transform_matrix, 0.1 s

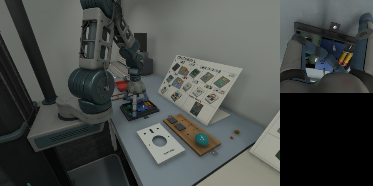R 370 22 826, 0 0 -100, 87 -48 0, 2, tips 0 -10 127, 109 0 150, 0 10 128, -115 0 146. Base. Camera 122 -572 1224, 37 81 -45, 90 -43 -2
matrix: 0.485 0.875 -0.001 0.370 0.875 -0.485 0.001 0.022 0.001 -0.002 -1.000 0.826; gripper: 0.002; thumb: 0.000 -0.010 0.127; index: 0.109 0.000 0.150; middle: 0.000 0.010 0.128; ring: -0.115 0.000 0.146
base: 0.000 0.000 0.000

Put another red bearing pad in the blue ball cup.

matrix: 0.485 0.875 -0.001 0.369 0.875 -0.485 0.002 0.021 0.001 -0.002 -1.000 0.825; gripper: 0.000; thumb: 0.000 -0.009 0.126; middle: 0.000 0.008 0.125
